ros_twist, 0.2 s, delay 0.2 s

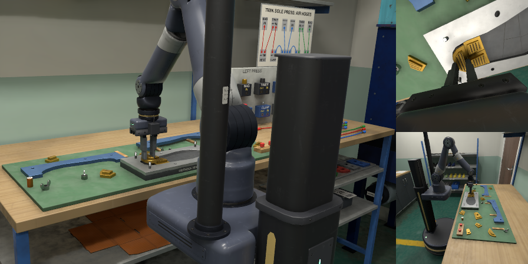R 435 -10 67, 0 0 -100, -7 -100 0, 19. Base. Camera -617 653 457, 75 -62 -24, -63 -78 4

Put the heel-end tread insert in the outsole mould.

twist: {linear: {x: 0.001, y: 0.005, z: 0.000}, angular: {x: 0.00, y: 0.00, z: 0.00}}
gripper: {position: 0.009}
cmd_vel: {linear: {x: 0.000, y: 0.000}, angular: {z: 0.00}}
